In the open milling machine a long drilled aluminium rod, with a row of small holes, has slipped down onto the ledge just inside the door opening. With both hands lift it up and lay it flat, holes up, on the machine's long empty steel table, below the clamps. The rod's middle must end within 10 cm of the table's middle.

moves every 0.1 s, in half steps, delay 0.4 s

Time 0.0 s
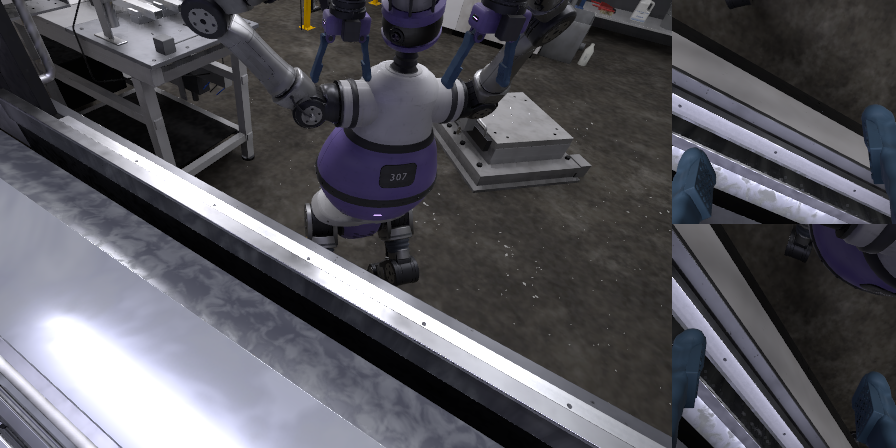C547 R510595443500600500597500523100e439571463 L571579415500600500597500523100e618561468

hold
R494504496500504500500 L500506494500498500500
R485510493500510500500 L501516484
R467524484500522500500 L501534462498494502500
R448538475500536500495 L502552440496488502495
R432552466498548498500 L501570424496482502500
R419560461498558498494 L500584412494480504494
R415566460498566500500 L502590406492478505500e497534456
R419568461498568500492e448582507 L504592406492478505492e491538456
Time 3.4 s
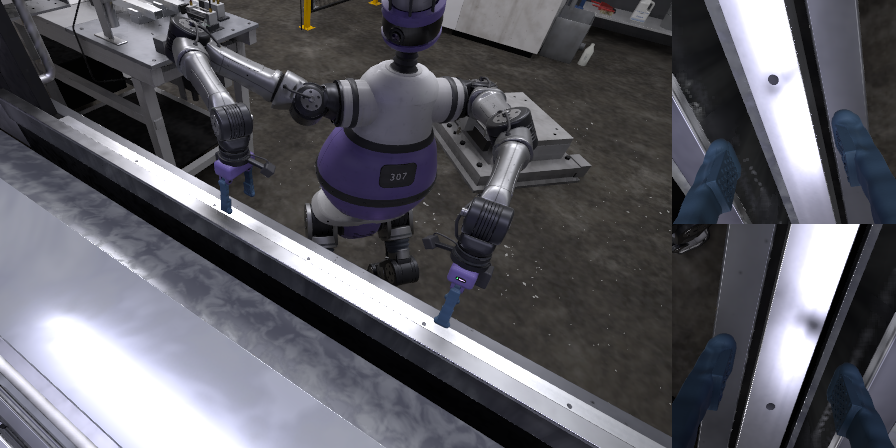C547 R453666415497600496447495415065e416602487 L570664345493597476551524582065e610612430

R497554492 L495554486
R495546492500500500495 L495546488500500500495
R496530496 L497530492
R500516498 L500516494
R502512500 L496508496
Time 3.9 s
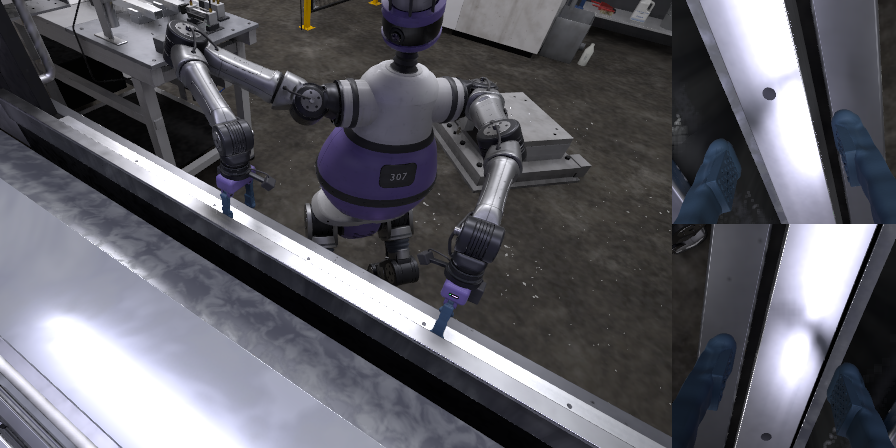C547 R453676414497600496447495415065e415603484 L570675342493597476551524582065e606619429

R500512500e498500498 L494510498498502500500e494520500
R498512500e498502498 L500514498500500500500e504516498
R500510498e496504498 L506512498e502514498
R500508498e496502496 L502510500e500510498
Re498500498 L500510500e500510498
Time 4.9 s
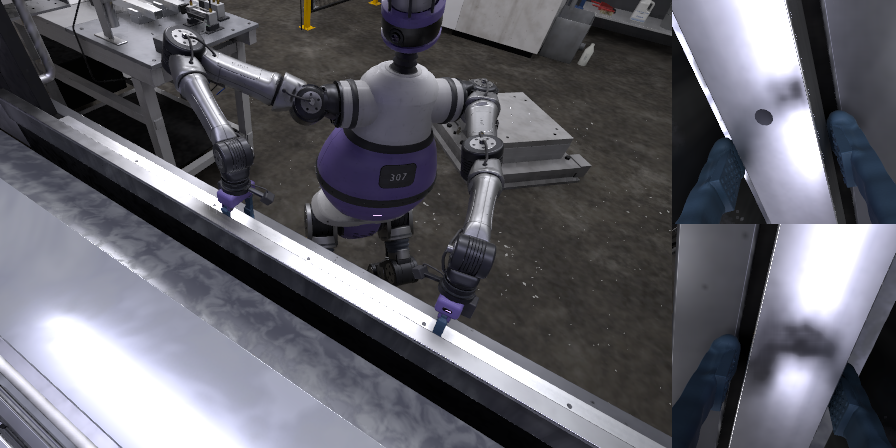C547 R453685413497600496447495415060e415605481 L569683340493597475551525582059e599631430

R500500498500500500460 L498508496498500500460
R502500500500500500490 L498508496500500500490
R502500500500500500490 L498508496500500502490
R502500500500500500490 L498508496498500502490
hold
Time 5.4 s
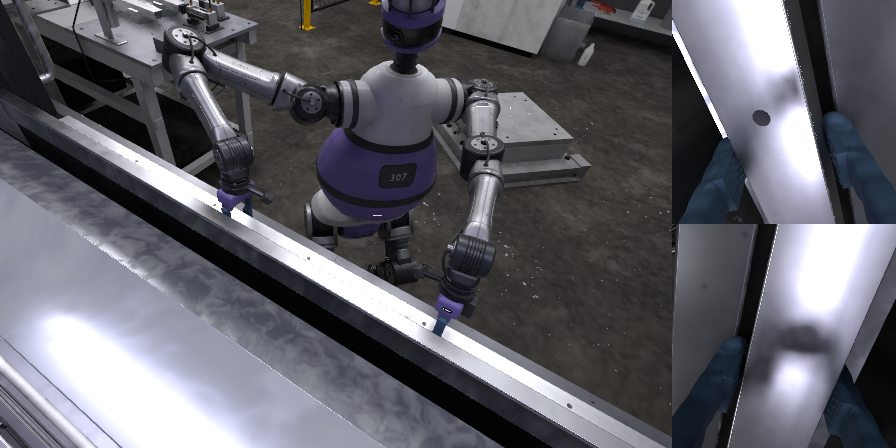C547 R453685413497600495447495415049e415605481 L569683341494597476551524582052e600631429

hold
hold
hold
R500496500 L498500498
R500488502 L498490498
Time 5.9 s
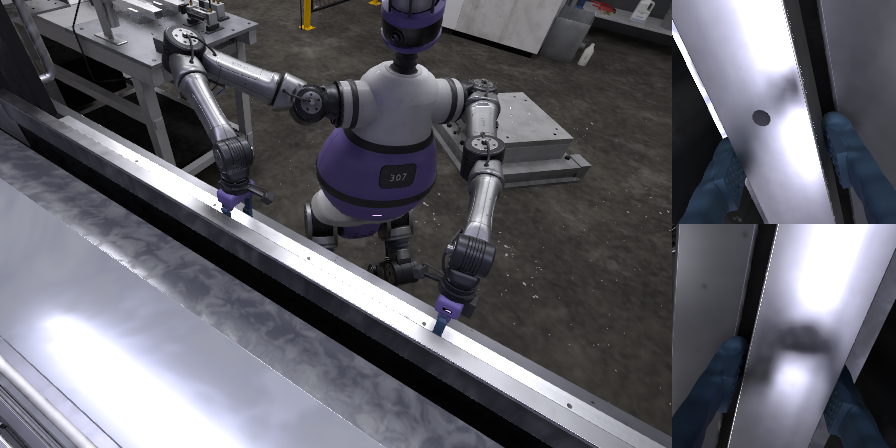C547 R453685413497600495447495415049e415605481 L569683341494597476551524582052e599631430

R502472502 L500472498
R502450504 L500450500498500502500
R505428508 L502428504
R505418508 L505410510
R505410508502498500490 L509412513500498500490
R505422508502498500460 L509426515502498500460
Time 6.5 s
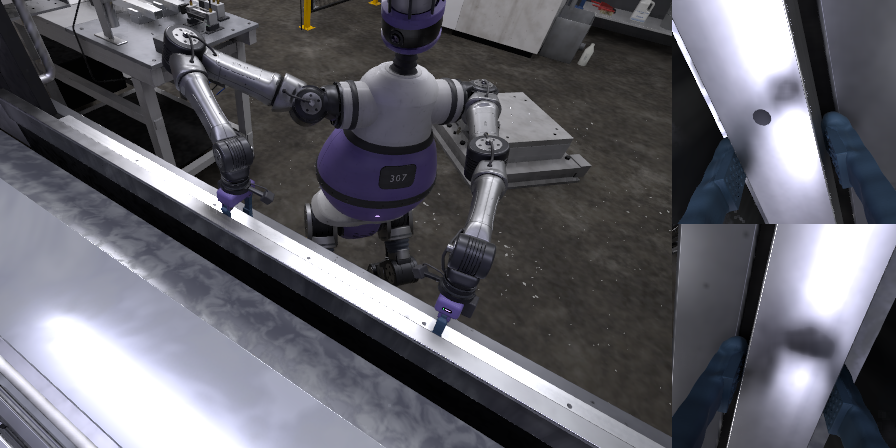C547 R453683413497600495447494415049e415604483 L569681340493597476552524582051e601628429

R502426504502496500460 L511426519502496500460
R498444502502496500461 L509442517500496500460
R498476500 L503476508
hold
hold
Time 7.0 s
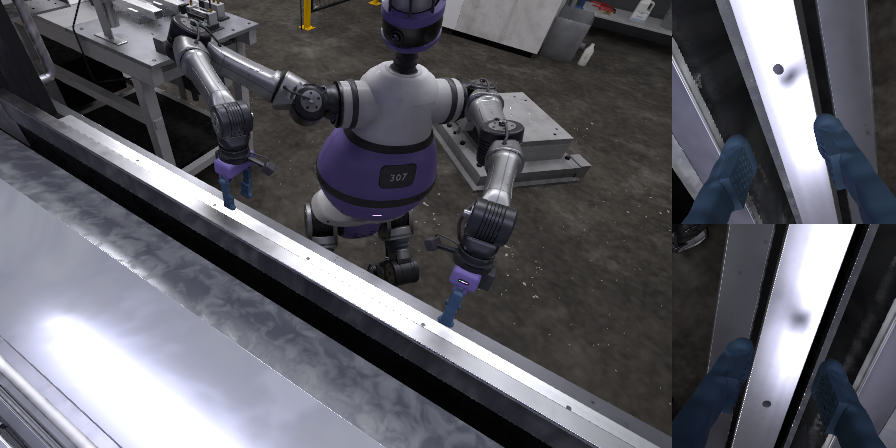C547 R454661416497600495448494415031e417601488 L571659344494597476550524583034e608615430

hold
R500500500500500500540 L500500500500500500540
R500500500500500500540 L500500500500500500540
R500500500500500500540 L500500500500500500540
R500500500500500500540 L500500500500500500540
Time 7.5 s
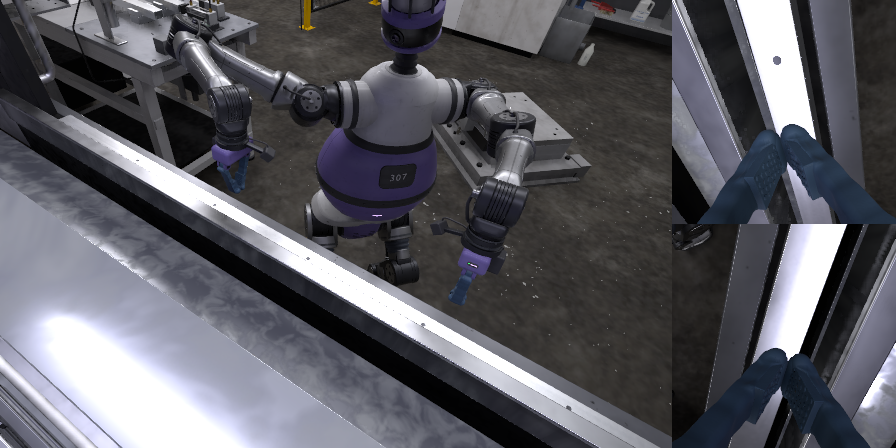C547 R454655416497600496450495414000e417601488 L572653345494597476549524584000e609613430

R500500500500500500523 L500500500500500500526
hold
hold
R500510500 L500510498
R502522500 L498522496
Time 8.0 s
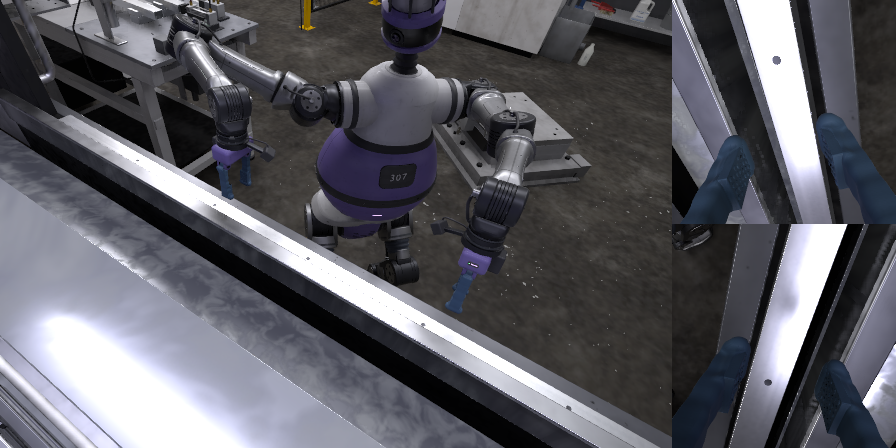C547 R454655416497600496450495414057e417601488 L572653345494597476549524584056e609613430

R504536498500502500500 L494538494500502500500
R504546496 L490550495
R504550496500502500500 L488556495500502500500
R506552496498504500500 L489556493500504500500
R504552496 L491556491
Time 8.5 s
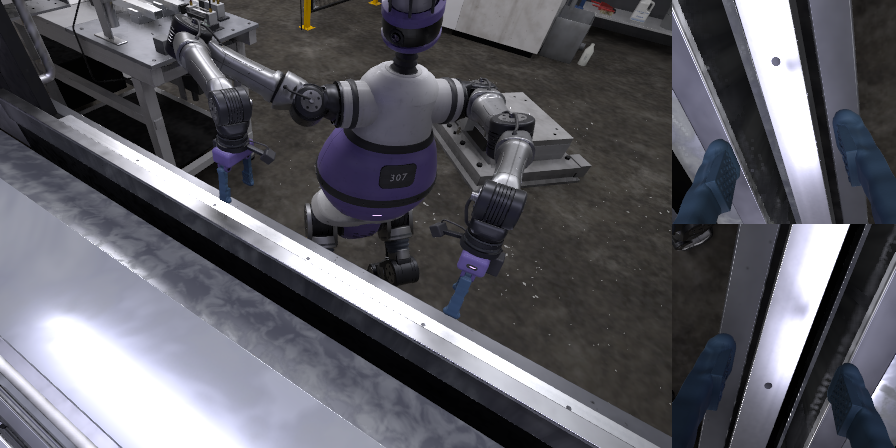C547 R454658415497600496450495414065e416601488 L572657345494597476549524584066e609615430

R502552496500502498500 L491556491498502498500
R499552492500502498500 L493552490
R497548492500502500494 L497546490500500500494
R498538494 L497538490
R498530496 L498530494
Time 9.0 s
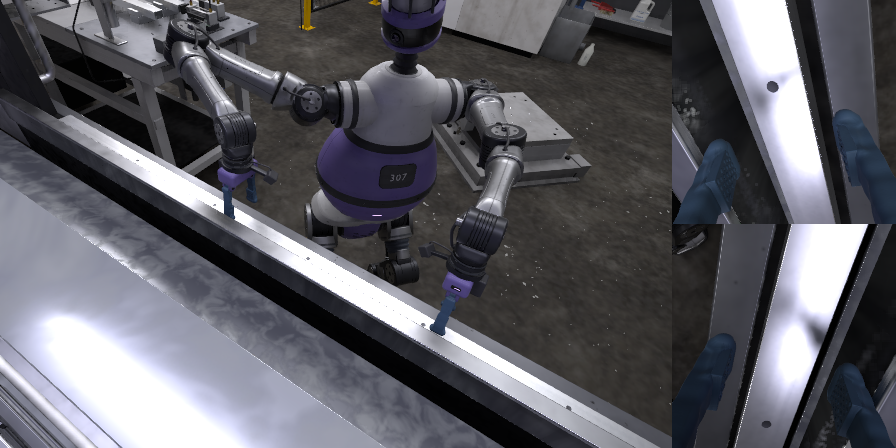C547 R455673414497600496447495415065e415603484 L569672343494597476552524582066e606624429

R498522500 L498522496498500500500
R500514500 L502514498
R500506500 L502508498
hold
hold
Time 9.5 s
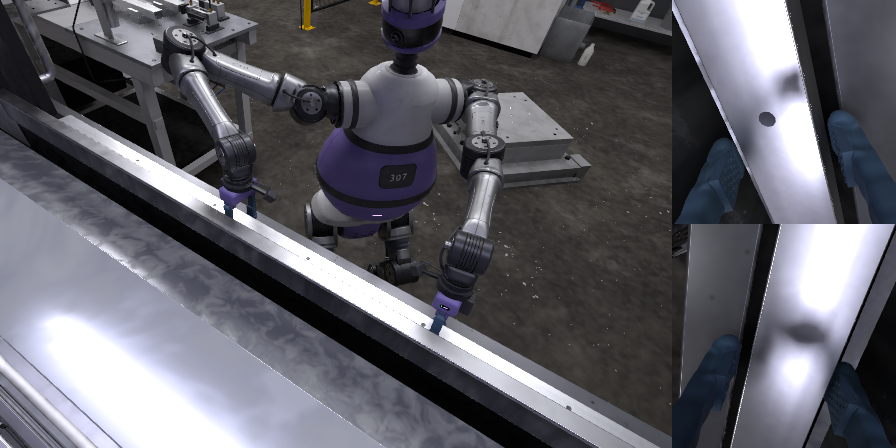C547 R454684413497600496446495416059e415605479 L568683341494597476552524582060e599631430

R502500498500500500460 L502508498500500500460
R500500498500500500460 L502508498500500500460
R500500500500500500460 L502508498500500500460
R500500500500500500460 L500508498498500500460
R502500502500500500490 L502508498500500500490
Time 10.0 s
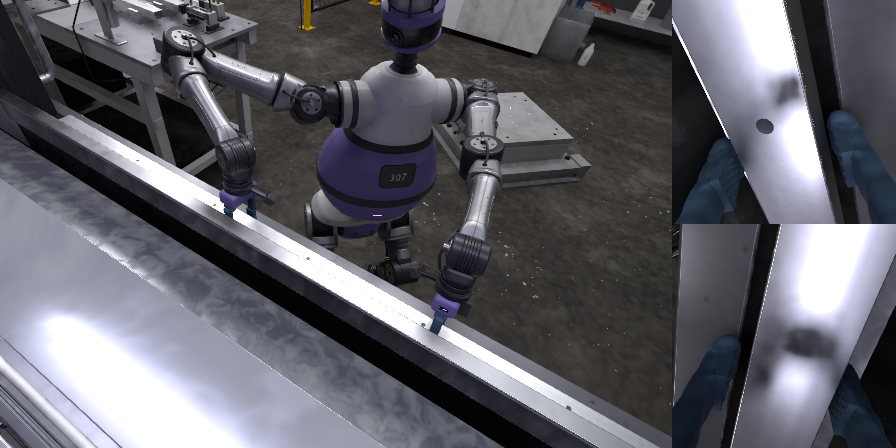C547 R454685413497600496446495416059e415605479 L568683341494597475552525582060e599631430

R502500500500500500490 L502508498500500500490
R502500502500500500490 L500506498498500500490
hold
hold
hold
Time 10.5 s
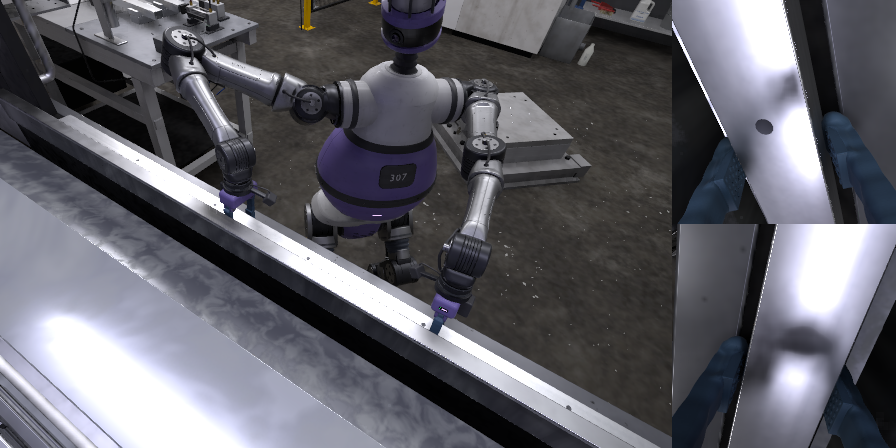C547 R454685413497600495446495416049e415605479 L568683341494597476552524582052e598631430

hold
R502496502 L500498498
R502488502 L500488500500500500500
R502472504 L502470502
R504450506 L502450504
R507430510 L507430508
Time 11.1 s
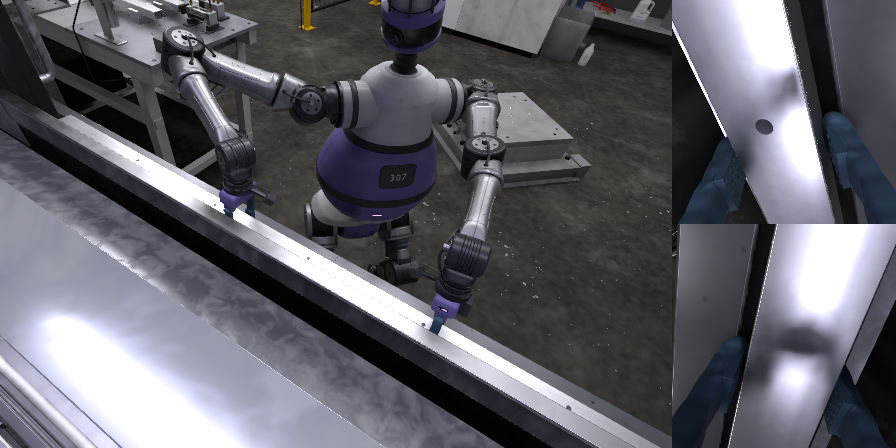C547 R454685413497600495446495416049e415605480 L568683341494597475552524582052e600630429

R507410510 L507418510
R505404510500498500500 L509404513498498502500
R505406510500496500500 L511404519498496502500
R502408506500496500500 L514406523498496502500
R498408500500494500500 L512410523498494502500
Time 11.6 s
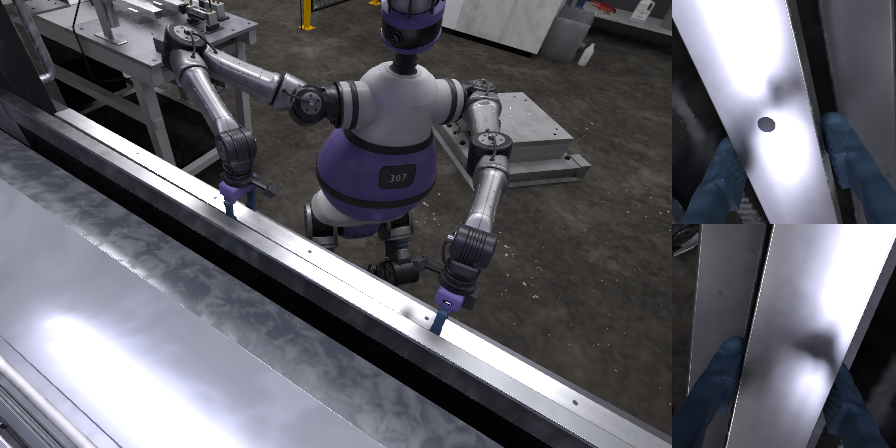C547 R455678414497600495446494416049e415603483 L569676342495597476552523582051e603626429

R487412487500492500500 L505412520498492502500
R474418476500490498500 L497418518500488500500
R459432461500488498500 L487434517500486500500
R449448451498486500500 L481450515498484500500
R442466448498484500500 L473468518498484500500
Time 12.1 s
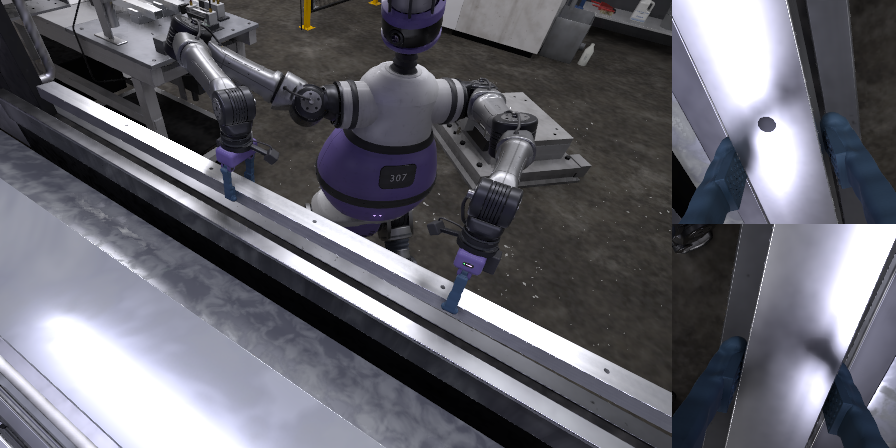C547 R455652415497600496450495414049e417600487 L571650347495597476549524584050e611610431

R438478448498484500500 L467480522498482500500
R433488450498484500500e500502472 L462488527498482500500
R431492453498484500500e507486478 L456494529500482502500
R429494457498486502500e504492476 L452498533500484502500
R429496461498486502500e500506472 L450502535498484502500
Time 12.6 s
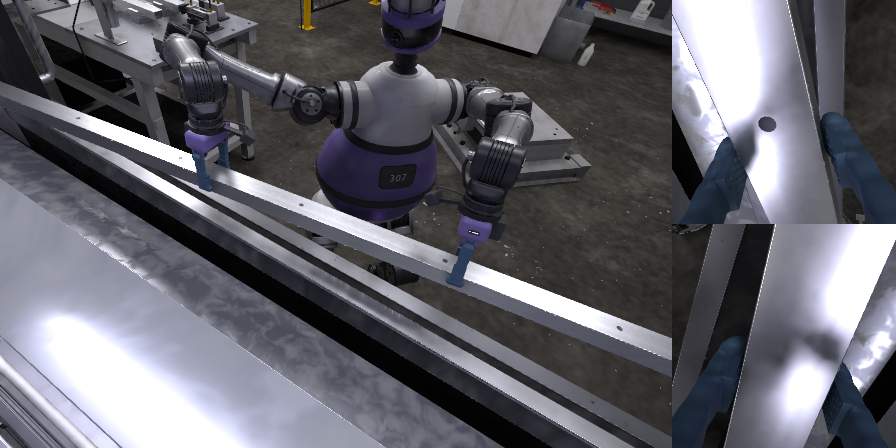C547 R442639403499600496463496407049e415603477 L566638351499597475537524590050e604604434

R438504468498488502500e498514474 L454506533498486500500
R452510477498492502500e499514480 L462508527500490500500
R473508488498496502500e499508490 L477506516500494502490
R490514495498498502513e498504498 L493502509
hold
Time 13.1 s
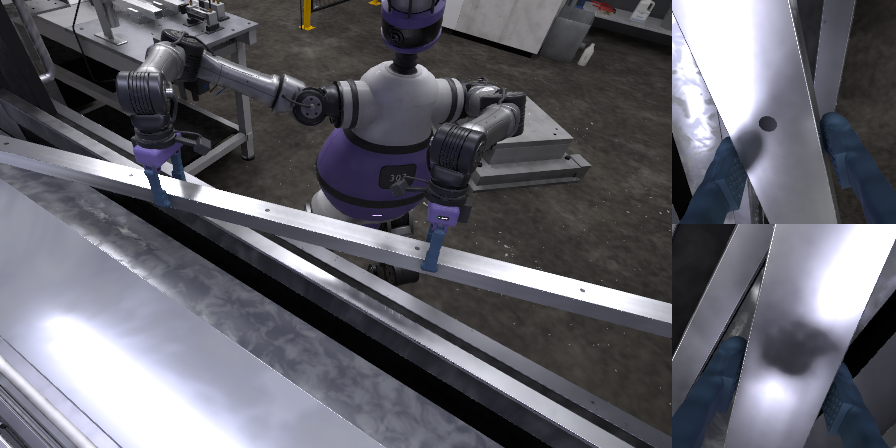C547 R424640391500600496477496403049e416603471 L555638358502597475523524594050e601603435

L500488504
hold
R502502502500500500518
R516496501500500498500
R534494496500500494500
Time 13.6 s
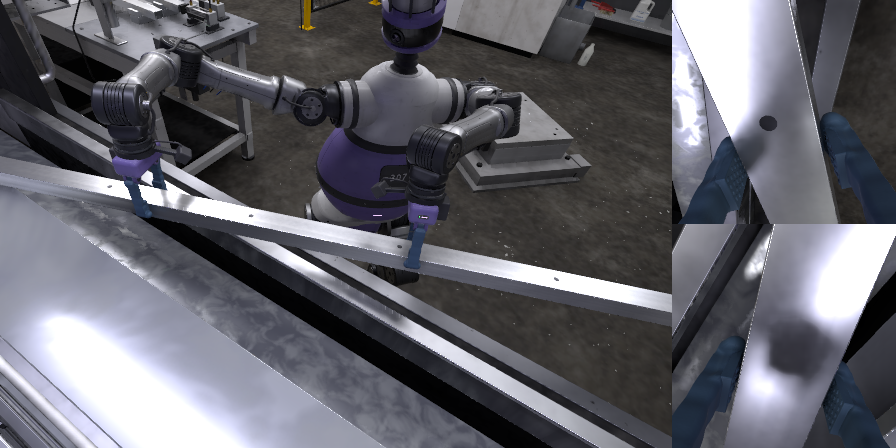C547 R417644387499600495482495402062e415605469 L549642362503597476518523596050e599604435

R561496490497500490500
R585498486495500486500
R601500485495498482500
R605500485495498478500
R607500483494498474500
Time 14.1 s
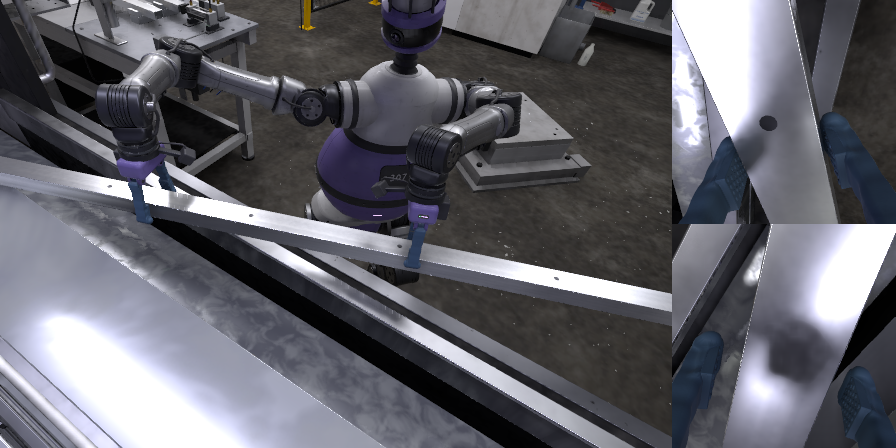C547 R422644386502600495482495402080e415606467 L549642362503597476518523596050e599604435

R607500483494498472500
R609500483494498472500
R609498481492498470500
R609498481492498470500
R609498483492498470500
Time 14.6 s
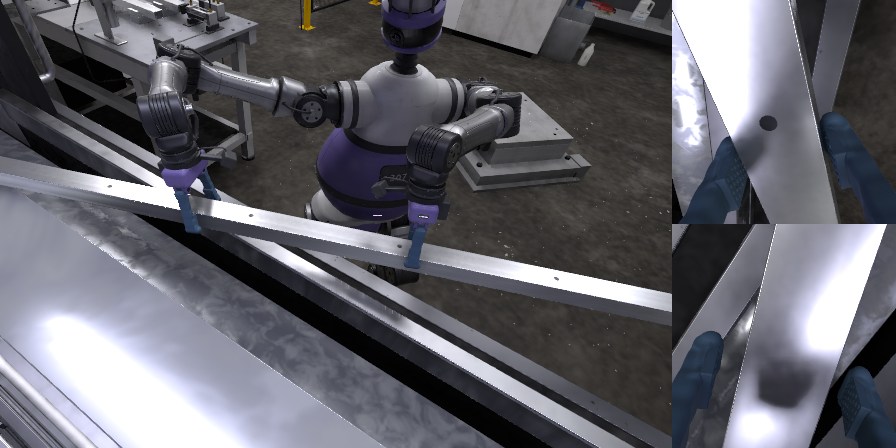C547 R450644381520597490482494402080e416606461 L549642362503597476518523596050e599604435

R607498483492498470500
R607498483492500472493
R605498483494500476500
R599498483495498478486
R585498486495498482500
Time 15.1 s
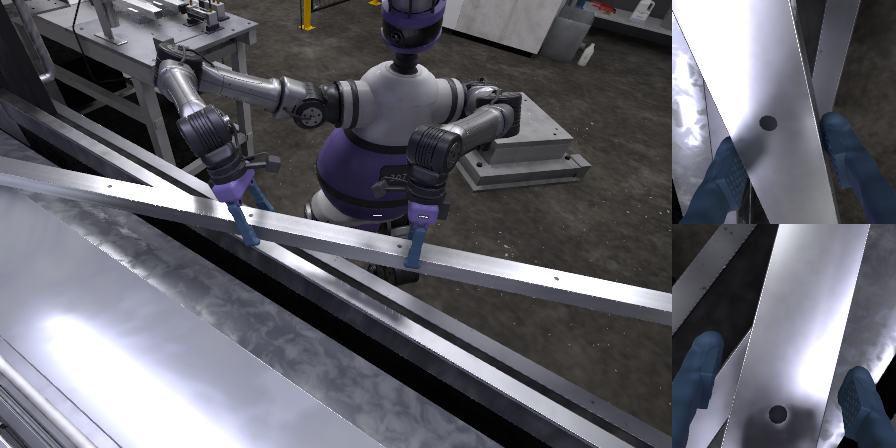C547 R477644376542590486482493402080e419604455 L549642362503597476518523596050e599604435

R567498489495500486500
R546498493
R528498496498500496500
R512496499498500496500
hold
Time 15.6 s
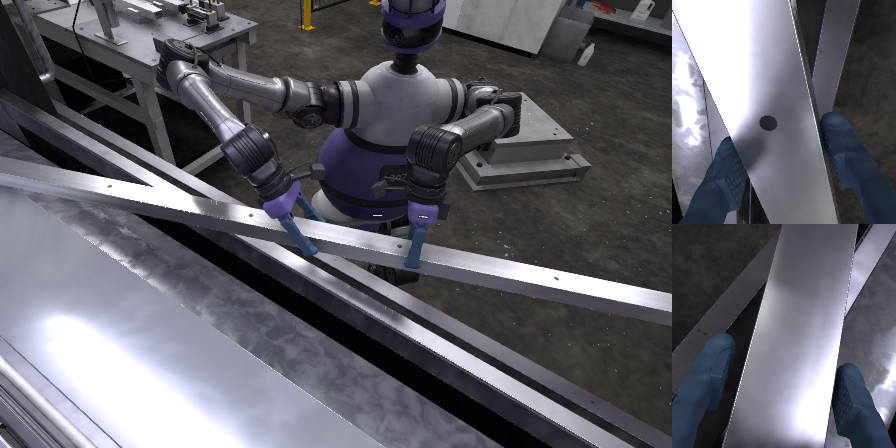C547 R504644371559579483482492402066e426598446 L549642362503597476518523596050e599604435

R500498502
R500500502500500500460
R500498502500500500460
R500498502500500500460
R500498504500500500460
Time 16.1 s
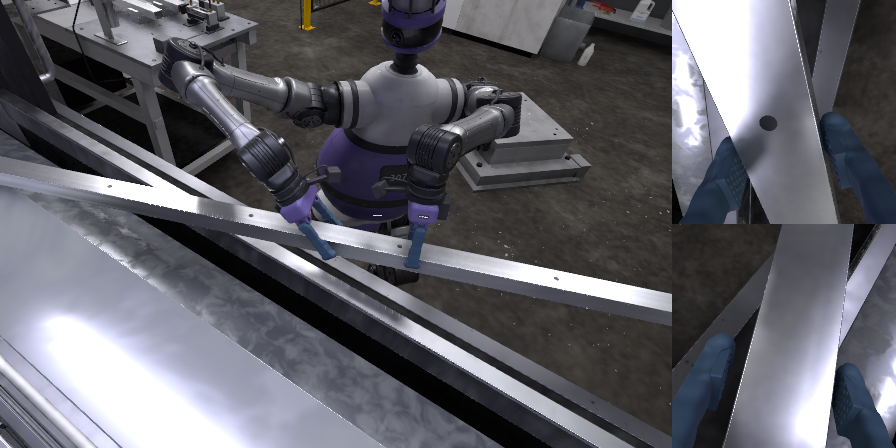C547 R511644369562576482482491402066e428596443 L549642362503597476518523596050e599604435

R500498504500500500490
R500498504500500500490
R500498504500500500490
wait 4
R500490502
R500484502 L500496500496500500512
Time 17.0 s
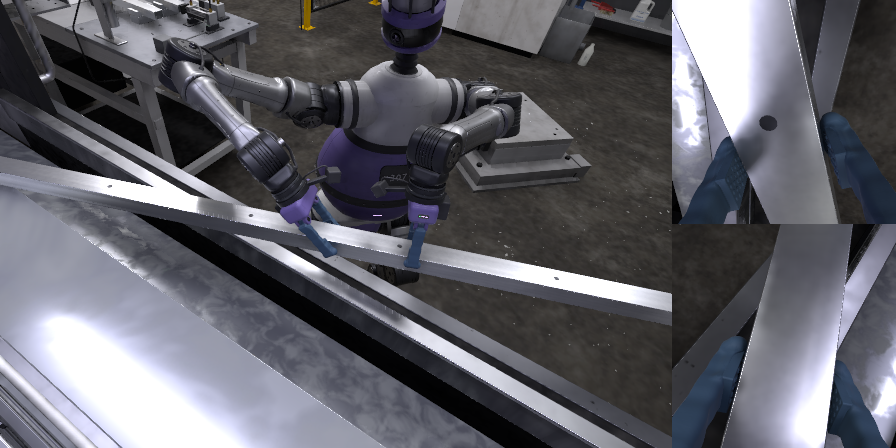C547 R511644369562576482481492402049e428596443 L549642362503597476518523596050e599604435

hold
L500498502
hold
R500478500 L498500504500500500514
R500478502 L500488506
R500478502 L501474512
R500478502 L501450522
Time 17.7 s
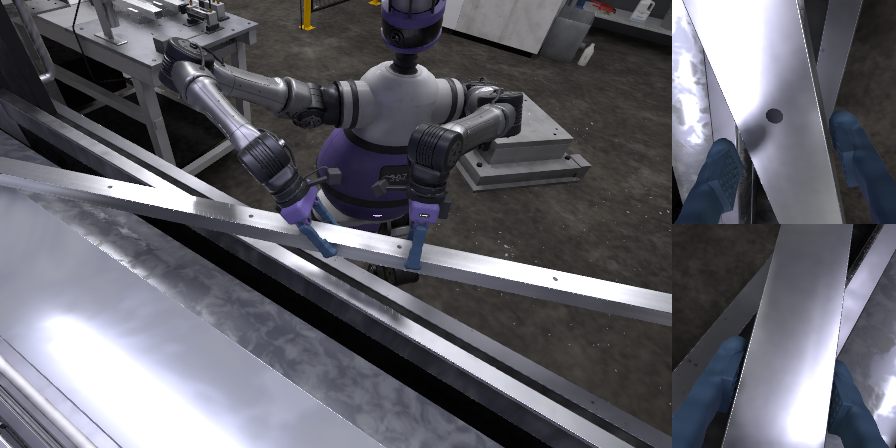C547 R511645369562577483482493402049e429595443 L549641362503597475518524595062e600603435

R500478500 L504432532
R493472490 L511426541
R486476475498502500500 L517430549
R479482449498506500500 L522446555
R471488430498508500500 L524464555
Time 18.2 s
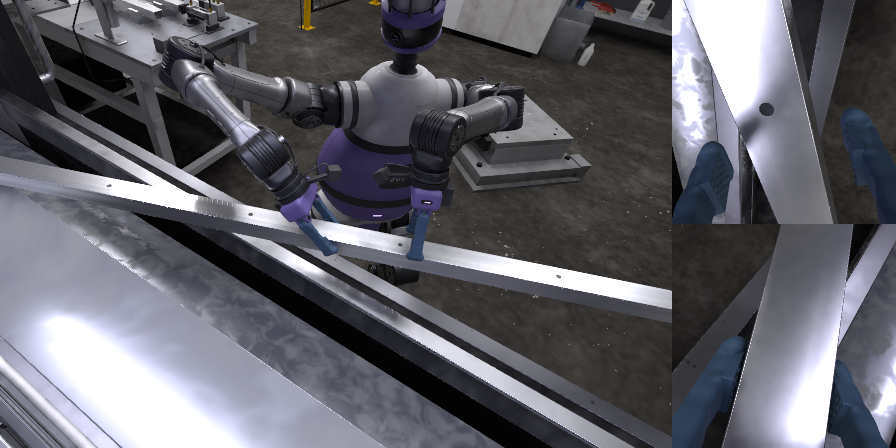C547 R511642369562577482481492402049e429595443 L550631366503597475518524595076e600598437

R466488416498510500500 L521480541
R464488414498510500500 L514490527
R460486414496512498500 L507498516
R458484417496512498500
R456484417496512498500
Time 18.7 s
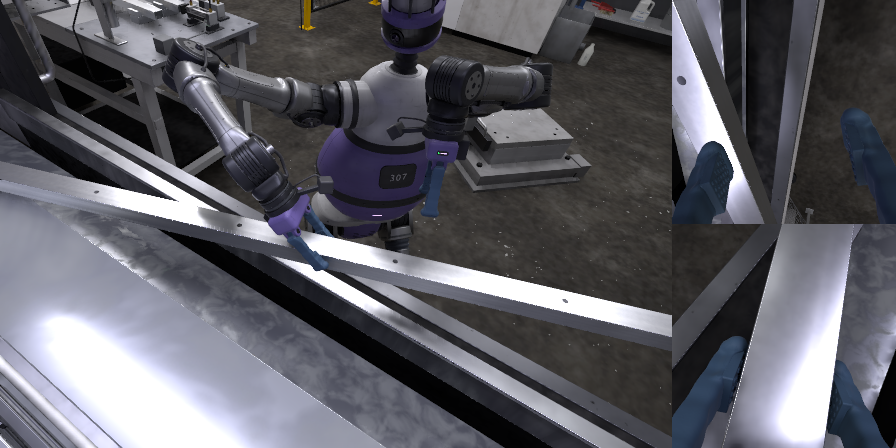C547 R505641353560577479476493403049e434594436 L555619378503597474518525595076e613588441

R456484419498512500500
R455484421498512500500
R455484423496512500500
R457484431496510500500
R462484442496510498500
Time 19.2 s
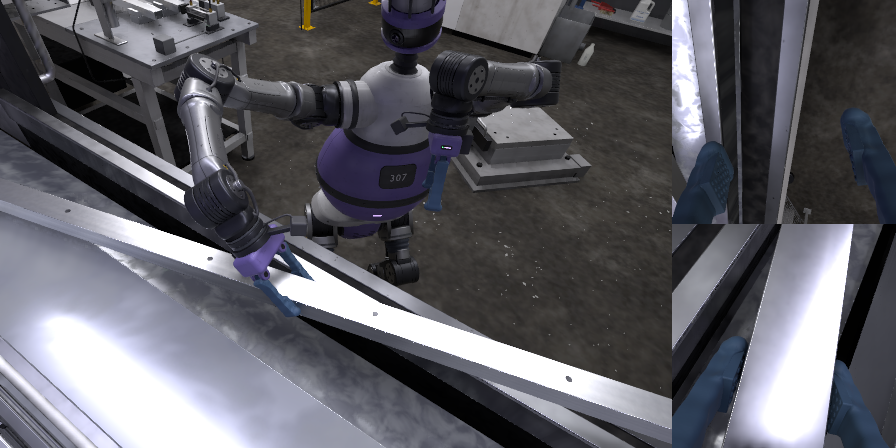C547 R496641332559577474468492406049e442596426 L556619380503597475518524595076e615587441

R471494458
R478502471498506500500
R489504487498504500500
R496498498
R496500502
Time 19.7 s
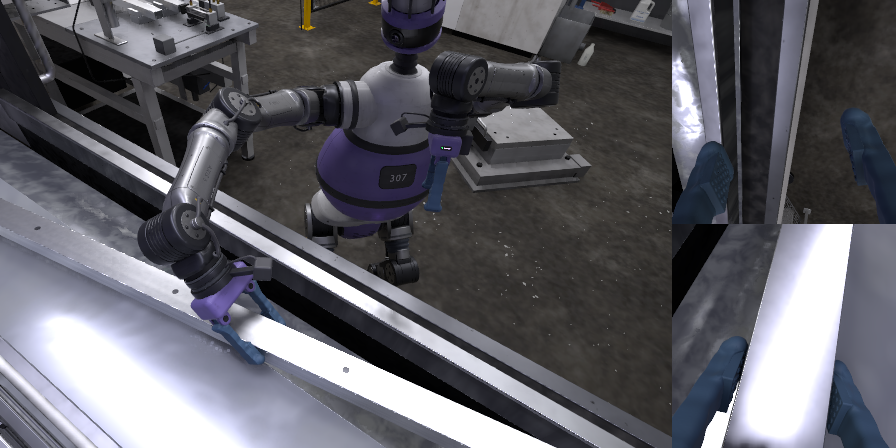C547 R485642312556577469461492408049e457604411 L556619379503597475518524595076e615587441

hold
hold
hold
hold
hold
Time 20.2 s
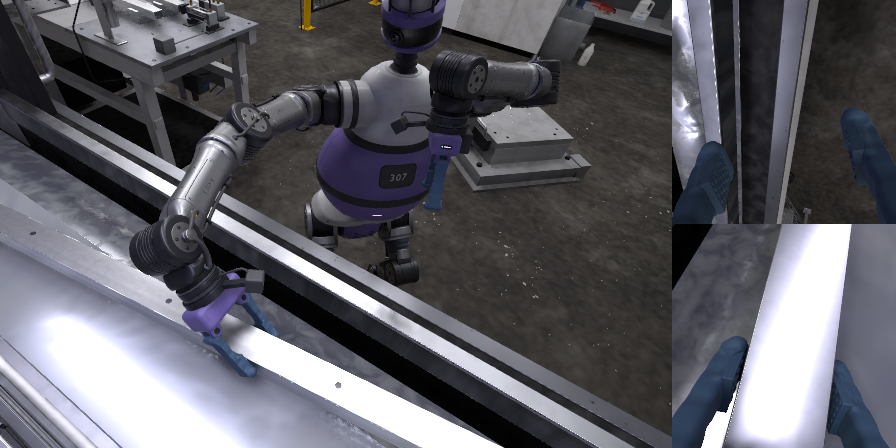C547 R483644310556576468459492409049e462610407 L556619380503597475518524595076e615587441

L500496502
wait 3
R498488502500500500500
L500498502
R498488502
hold
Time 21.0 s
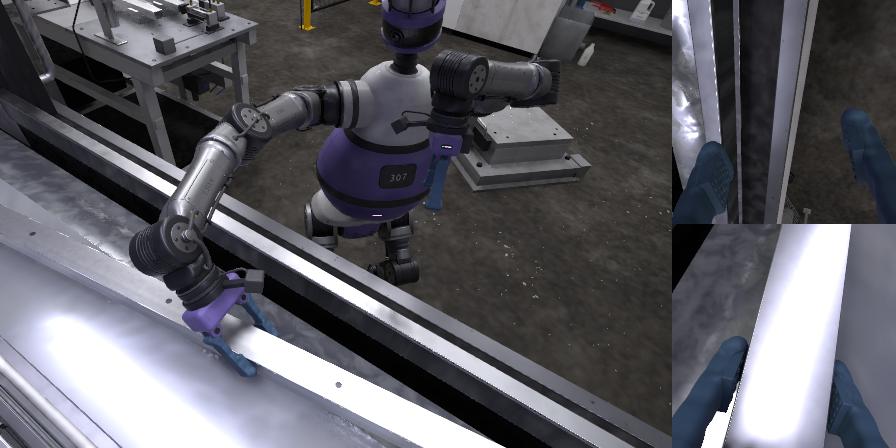C547 R483644310556576468459492409049e462610407 L556618380503597475518524595076e615587441

R498486504500500500500
hold
hold
hold
R498486506500500500500
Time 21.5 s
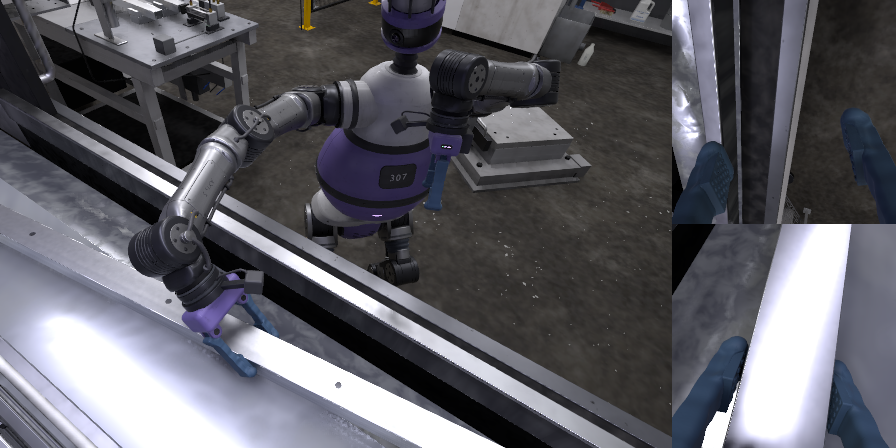C547 R483644310557576469459493409049e463610406 L556618380503597475518524595076e615587441

hold
hold
hold
R500496502498500500510
R500496502498500500507
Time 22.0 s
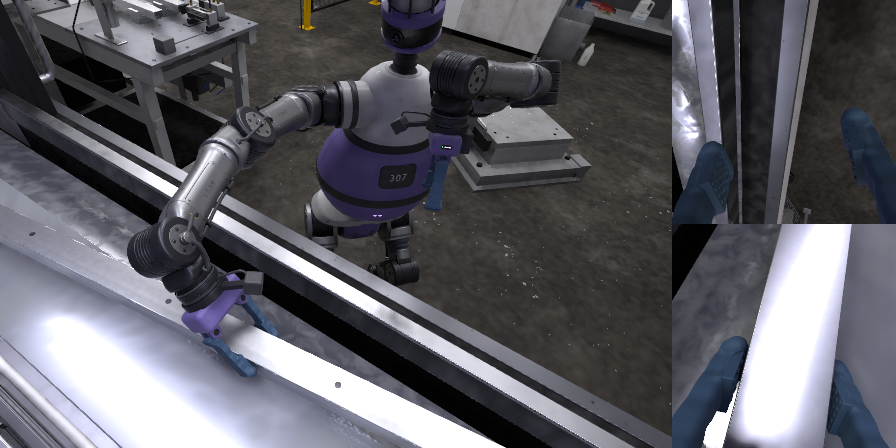C547 R483644310557577470459495409049e464611406 L556618379503597475518524595076e615587441

L500498504
hold
R498508498500500502511
R495498492487500509500e467478522
R493486486473500514500
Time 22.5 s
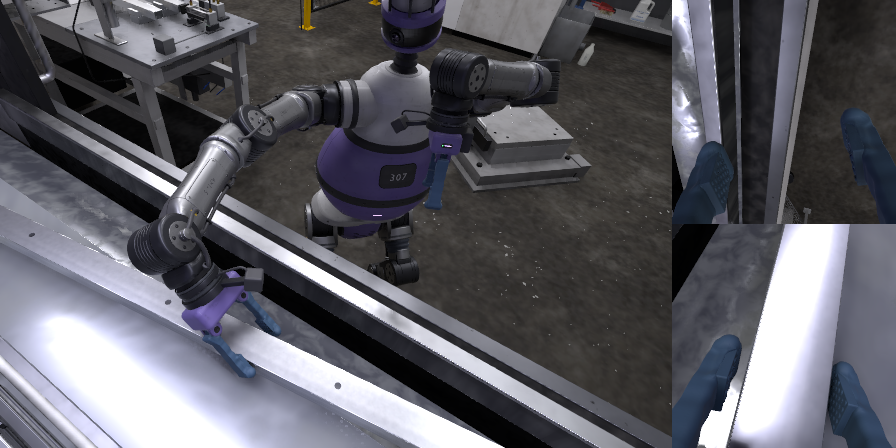C547 R483642310557576469459494409059e465610406 L556618380503597475518524595076e615587441

R491482485471502518500
R491490481475504522500
R488490473475508522500
R484492469475510522500
R482492469476510524500
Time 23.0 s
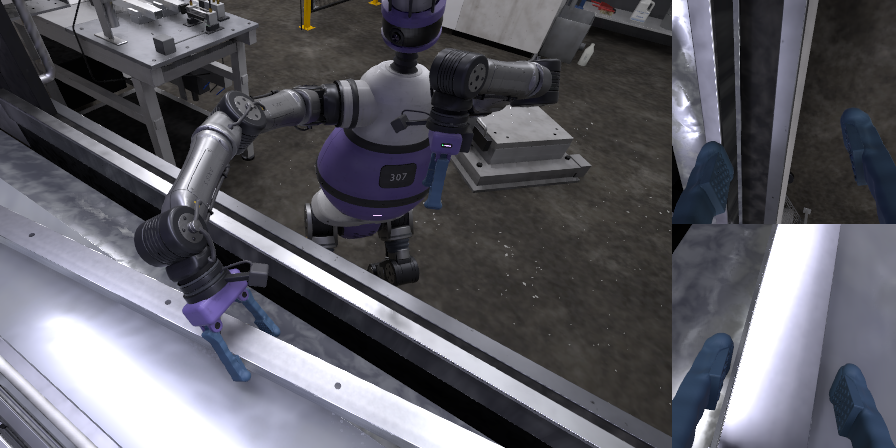C547 R482641308550576458460477411070e458604411 L556618380503597475518524595076e615587441

R482492469478510524500
R482490467478510524500
R482492467476510524500
R482492467475512522500
R482492467477512522500e516492499
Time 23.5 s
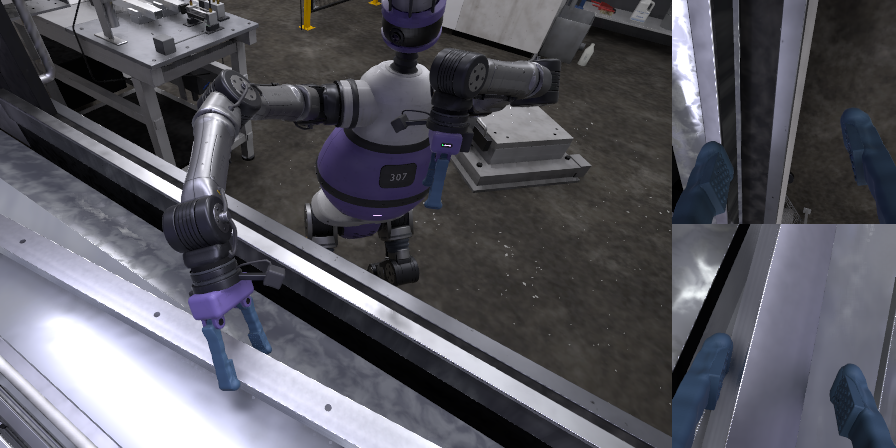C547 R479639301531573440462452421069e456598414 L556618380503597475518524595076e615587441

R482492467479510519500e514500495
R482494469483510515500e515504491
R484496475489508509500
R489500483
R493502488
